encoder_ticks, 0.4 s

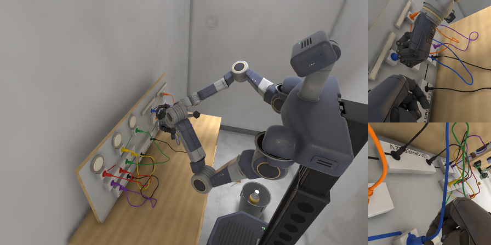R joints 25 96 -127 67 -119 -29 101, 706 -23 259, 89 42 16, -28 80 -54, 0, tips 16 36 107, 19 52 109, 6 45 62, -10 43 56, -22 42 51. L joints 2 47 -11 96 26 -106 -20, 536 90 235, 4 4 -100, -74 67 0, 11, tips 17 -29 106, 18 -66 108, 7 -43 74, -10 -41 66, -22 -40 59. Torso joints 638. Base. Camera 126 729 878, 37 -71 -59, -88 -48 2
2333,3137,606,2808,689,1723,3197,0,16,36,107,19,52,109,6,45,62,-10,43,56,-22,42,51,2069,2578,1923,3138,2349,847,1825,11,17,-29,106,18,-66,108,7,-43,74,-10,-41,66,-22,-40,59,638,0,0,2048

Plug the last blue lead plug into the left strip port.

2349,3126,630,2825,664,1740,3196,28,15,17,107,16,77,108,6,44,74,-10,40,65,-21,39,59,2091,2536,1932,3245,2364,781,1833,11,18,-29,106,18,-65,108,7,-43,74,-10,-41,65,-22,-40,59,639,0,0,2048
